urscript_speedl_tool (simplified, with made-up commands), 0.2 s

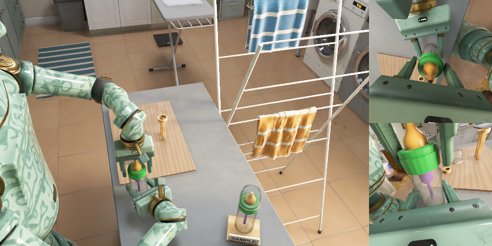R -143 852 691, -58 22 79, 81 0 59, 56. L -139 780 687, 1 100 0, -97 1 -22, 68. Base. Camera 899, 1 65 76, 100 -1 0

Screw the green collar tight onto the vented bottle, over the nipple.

right: speedl(in_tool([0.000, 0.000, 0.000, 0.00, 0.00, 0.00]), a=5)
right: rq_move(146)
left: speedl(in_tool([0.001, -0.001, -0.008, 0.00, 0.03, -1.85]), a=5)
left: rq_move(98)
set_base([0.000, 0.000, 0.00])
